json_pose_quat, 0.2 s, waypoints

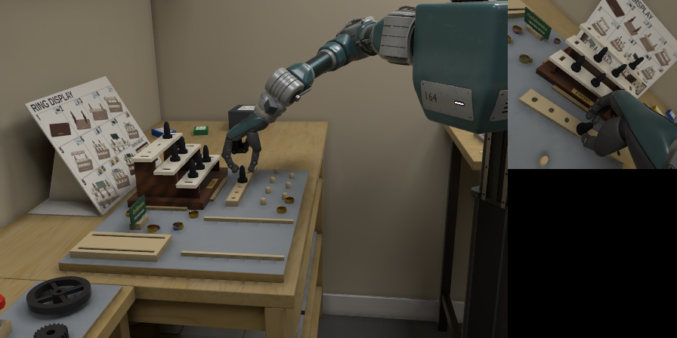R 346 -418 72, 0 0 -100, 86 -52 0, 24, tips 15 27 124, 24 67 125, 7 66 125, -10 41 66, -22 39 59. Base. Camera 782 802 478, -34 -89 -30, -93 37 -4
{"arm": {"position": [0.346, -0.418, 0.072], "rotation": [0.001, 0.871, 0.491, -0.001], "gripper": 0.024, "thumb": [0.015, 0.027, 0.124], "index": [0.024, 0.067, 0.125], "middle": [0.007, 0.066, 0.125], "ring": [-0.010, 0.041, 0.066], "little": [-0.022, 0.039, 0.059]}, "base": [0.000, 0.000, 0.000]}

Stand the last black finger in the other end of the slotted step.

{"arm": {"position": [0.345, -0.418, 0.071], "gripper": 0.015, "thumb": [0.015, 0.032, 0.124], "index": [0.024, 0.063, 0.125], "middle": [0.007, 0.061, 0.125], "ring": [-0.010, 0.041, 0.067], "little": [-0.021, 0.039, 0.059]}, "base": [0.000, 0.000, -0.001]}
